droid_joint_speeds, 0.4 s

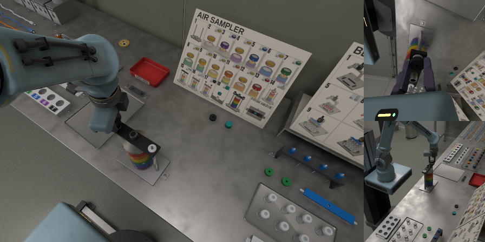R joints -9 15 18 117 -21 57 77, 432 161 213, 0 0 -100, 88 47 0, 27. Torso joints 552. Base. Camera 285 -124 664, 45 26 -86, 55 -83 4

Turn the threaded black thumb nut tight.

[-0.28, -0.03, -0.41, 0.02, 0.13, -0.01, 1.86, 0.68, 0.000, 0.000, 0.000, 0.000]
